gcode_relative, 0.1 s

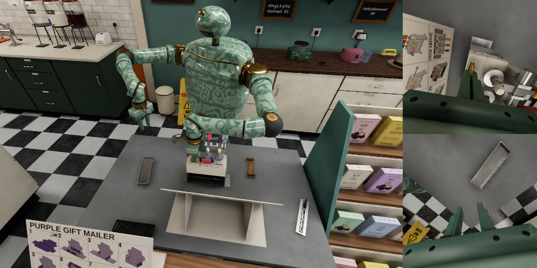R 459 -137 235, -1 0 -100, 100 1 -1, 30. L 441 178 180, 1 0 -100, -87 -50 -1, 3. Base. Camera 898 569 858, -60 -46 -66, -61 79 1

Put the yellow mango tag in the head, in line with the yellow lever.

T2 G91 G1 X0.0 Y0.0 Z0.0 A-0.1 B0.0 C0.0 S0.0
